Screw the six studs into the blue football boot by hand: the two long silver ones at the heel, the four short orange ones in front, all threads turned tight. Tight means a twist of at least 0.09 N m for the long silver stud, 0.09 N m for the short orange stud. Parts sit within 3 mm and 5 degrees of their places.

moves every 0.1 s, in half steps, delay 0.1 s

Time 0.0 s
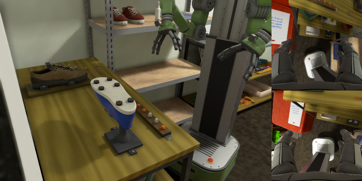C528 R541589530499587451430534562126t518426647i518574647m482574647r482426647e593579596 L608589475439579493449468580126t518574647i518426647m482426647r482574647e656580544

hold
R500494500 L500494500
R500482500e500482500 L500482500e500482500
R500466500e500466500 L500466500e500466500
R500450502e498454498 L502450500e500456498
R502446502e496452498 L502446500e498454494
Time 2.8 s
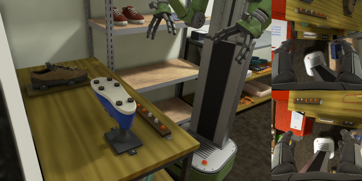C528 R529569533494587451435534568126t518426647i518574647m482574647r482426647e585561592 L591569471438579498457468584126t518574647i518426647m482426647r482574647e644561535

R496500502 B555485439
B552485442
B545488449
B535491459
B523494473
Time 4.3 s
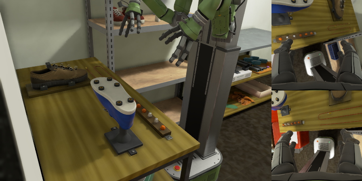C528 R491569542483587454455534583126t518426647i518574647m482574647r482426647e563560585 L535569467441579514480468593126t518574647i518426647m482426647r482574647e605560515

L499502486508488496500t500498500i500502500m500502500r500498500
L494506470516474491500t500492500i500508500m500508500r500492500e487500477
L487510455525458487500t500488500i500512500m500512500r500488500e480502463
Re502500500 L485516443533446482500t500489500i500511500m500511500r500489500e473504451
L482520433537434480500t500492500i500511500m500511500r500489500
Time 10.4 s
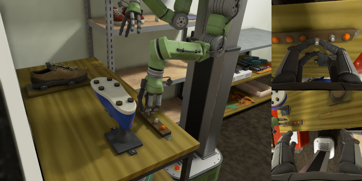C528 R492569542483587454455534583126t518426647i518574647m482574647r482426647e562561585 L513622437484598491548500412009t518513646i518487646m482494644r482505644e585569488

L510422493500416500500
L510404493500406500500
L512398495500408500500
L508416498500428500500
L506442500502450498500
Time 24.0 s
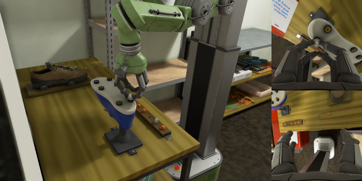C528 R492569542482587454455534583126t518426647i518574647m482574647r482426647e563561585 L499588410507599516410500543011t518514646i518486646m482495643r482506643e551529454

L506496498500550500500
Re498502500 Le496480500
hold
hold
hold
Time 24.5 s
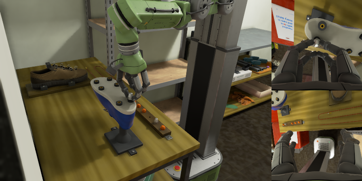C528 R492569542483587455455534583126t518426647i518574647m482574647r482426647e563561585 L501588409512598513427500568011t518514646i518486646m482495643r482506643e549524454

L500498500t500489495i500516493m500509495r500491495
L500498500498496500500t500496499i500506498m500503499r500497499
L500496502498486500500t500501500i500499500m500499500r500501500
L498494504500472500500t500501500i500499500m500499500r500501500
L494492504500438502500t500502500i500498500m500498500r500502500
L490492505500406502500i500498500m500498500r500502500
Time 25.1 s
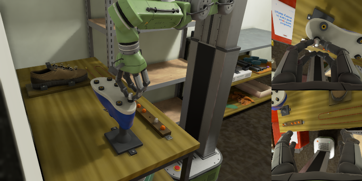C528 R492569542483587455455534583126t518426647i518574647m482574647r482426647e563561585 L500587409510598514417500556016t518516647i518484647m482493644r482508644e550525454

L490494507500388502500t500504499i500497499m500496500r500504500
L488496505502384500500t500502499m500497500r500503500
L488498501502384500500i500498500m500497500r500503500
L488498497500384502500i500499500m500494501r500505501
L490498497500384502500m500493502r500506502
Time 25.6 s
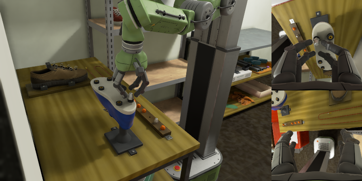C528 R492569542482587455455534583126t518426647i518574647m482574647r482426647e563561585 L496586409493599516408500461022t518519646i518481646m482489644r482512644e553533454

L492498492502386502500t500501500m500493502r500505502
L493498490502386500500t500501501m500495502r500504502
L495498488500384500500
L499498488500384502500i500500501
L501500488500384502500
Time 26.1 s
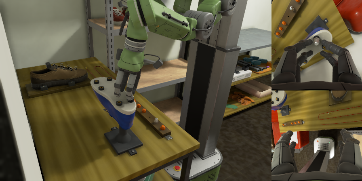C528 R492569542482587455455534583126t518426647i518574647m482574647r482426647e563561585 L493586406483598502486499401023t518520647i518481646m482481646r482519646e557542458

L503498490502384502500
L505498490502384500500
L509498489500384500500
L512498491500386500500
L514498495500384502500
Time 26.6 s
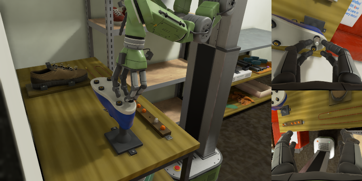C528 R492569542482587455455534583126t518426647i518574647m482574647r482426647e562561585 L495586402489598486578500437023t518520647i518480647m482481647r482519646e557546461

L516498497500384502500
L516498499500384500500
L516498503502386500500
L516500505502386502500
L515500509500384502500
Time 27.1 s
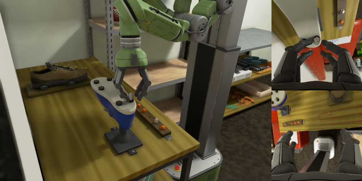C528 R492569542482587455455534583126t518426647i518574647m482574647r482426647e563561585 L499586402506599484594500535023t518520647i518481647m482481647r482519646e553545461

L513502511500384500500
L511504513500388500500
L509504512500404500500
L505504510500424500500
L502502506500456500500
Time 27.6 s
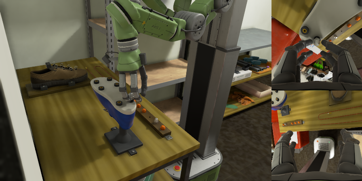C528 R492569542482587455455534583126t518426647i518574647m482574647r482426647e563561585 L502587405517598495527500596023t518520647i518481647m482481647r482519646e549542457

hold
hold
hold
L502496502500504502500t500494500i500506500m500505500r500496500
L502496502500506502500
L502498502500508500500t500494500i500506500m500505500r500495500
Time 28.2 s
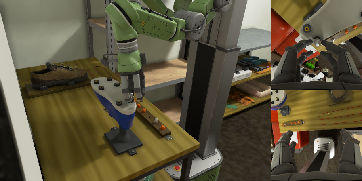C528 R492569542482587455455534583126t518426647i518574647m482574647r482426647e563561585 L502588405517599497515500599021t518518647i518482647m482482647r482518646e548542456

L500498500500514500500t500499499i500502499m500504500r500495500
L500498498500532500500t500495498i500507497m500504498r500496498
L500498496500552500500t500490496i500515494m500511495r500489495
L498498494500578500500t500484493i500522490m500518491r500483491
L494498492498598500500t500484493i500522490r500485493
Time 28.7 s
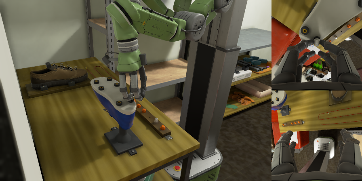C528 R492569542483587455455534583126t518426647i518574647m482574647r482426647e563561585 L501588404516599494537500593013t518514647i518486647m482491645r482510644e549543457

L492496492498610500500t500484493i500523489m500512494
L490496495498612500500
L488498497500610500500
L488496499500610498500
L486496503498612500500
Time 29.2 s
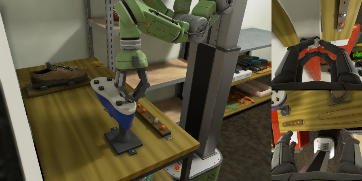C528 R492569542483587455455534583126t518426647i518574647m482574647r482426647e563561585 L499588402504599483597501525011t518513646i518486647m482495643r482506643e553546461

L486496505498612500500
L488496509500612500500
L491498511500612500500
L493498512498612500500
L493496514498610500500
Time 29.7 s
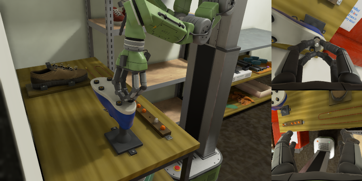C528 R492569542483587455455534583126t518426647i518574647m482574647r482426647e563561585 L495588403488598488573500431011t518514647i518486646m482495643r482506643e557547461

L497496514498610498500
L499498516500612498500
L501498516500612500500
L505498516500612500500
L507496514498612500500
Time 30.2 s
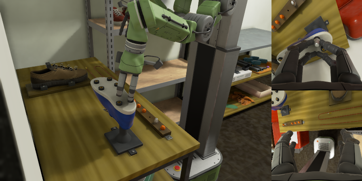C528 R492569542482587455455534583126t518426647i518574647m482574647r482426647e563561585 L493588406483598503482500402011t518514647i518486646m482495643r482506643e557544458

L509498514498612500500
L513498511498612500500
L513498509498612498500
L514498505498614498500
L514498503500614500500
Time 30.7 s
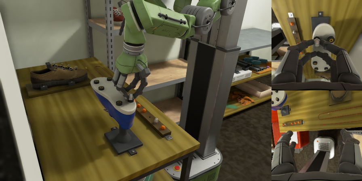C528 R492569542482587455455534583126t518426647i518574647m482574647r482426647e563561585 L496588410493598516408500461011t518513647i518486647m482495643r482506643e554536455

L514496499500612500500
L514498497498610500500
L512498497498600500500
L510496495498582500500
L506498498498548500500
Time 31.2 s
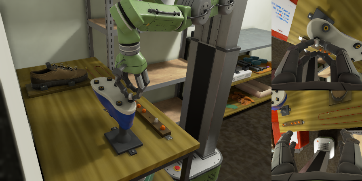C528 R492569542482587455455534583126t518426647i518574647m482574647r482426647e563561585 L500588409509599515416499554011t518513647i518486647m482495643r482506643e550527454

L502498500500518500500
L500496502500504500500
hold
Lt500488495i500517493m500509496r500491496
L500496502500498500500t500496499i500506498m500503499r500497499
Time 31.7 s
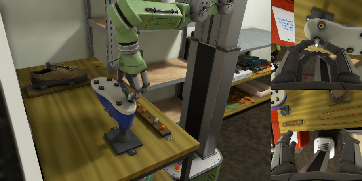C528 R492569542482587455455534583126t518426647i518574647m482574647r482426647e563561585 L501588409512598512430500571011t518513647i518486647m482495643r482506643e549526454

L500496502500496500500t500501500i500499500m500499500r500501500
L500496502500486500500t500501500m500499500r500501500
L498494504500472500500t500502500i500499500m500498500r500502500
Re498502500 L496492506500438500500t500502500i500499500m500498500r500502500e506500498
L492492508500404502500t500504499i500496499m500494500r500505500e512514499
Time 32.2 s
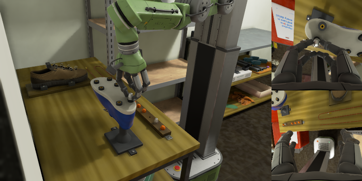C528 R492569542483587455455534583126t518426647i518574647m482574647r482426647e563561585 L500587409511598514423500564016t518516647i518484647m482493643r482508643e549526454

Re500498500 L490494507500386502500m500492502r500507502e516530501
L488496503500384500500t500502500i500498500m500492503r500508503e516538503
Re502494500 L488496501500384500500m500494502e514538505
L488498499502384500500m500496501r500504501
L490498495500384502500m500497501r500503501
